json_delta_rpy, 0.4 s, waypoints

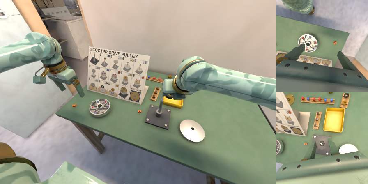R 514 5 186, 48 19 -86, 35 -94 -1, 39. L 371 451 181, 0 1 -100, 0 100 1, 110. Base. Camera 149 29 522, 67 25 -70, 35 -94 0

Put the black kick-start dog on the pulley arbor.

{"right": {"position": {"x": -19.3, "y": 29.3, "z": 3.2}, "rotation": {"roll": 0.1, "pitch": 0.1, "yaw": 0.1}, "grip": 0.26}, "left": {"position": {"x": 0.0, "y": -0.2, "z": 0.1}}}
